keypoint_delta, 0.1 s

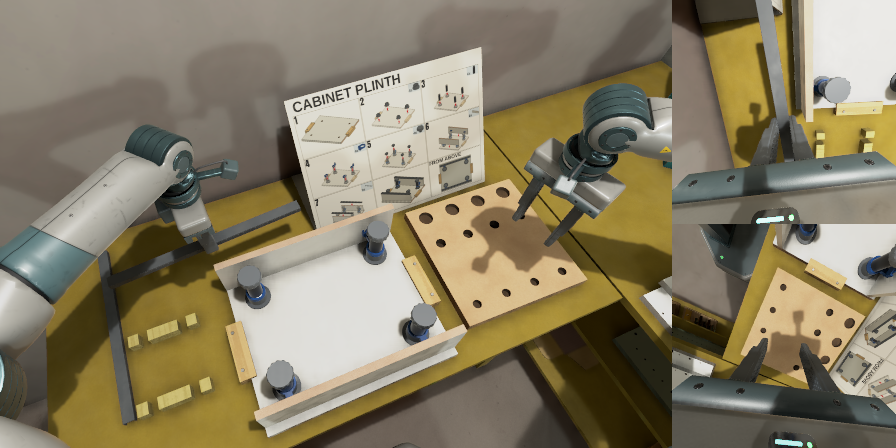R 359 638 402, 0 100 0, -63 0 78, 60. L -256 682 401, -2 100 5, 44 6 -89, 20. Base. Camera 817, -1 84 54, 100 1 0

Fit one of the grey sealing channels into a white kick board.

R500500500 L539451473487498524505499488 B500500500
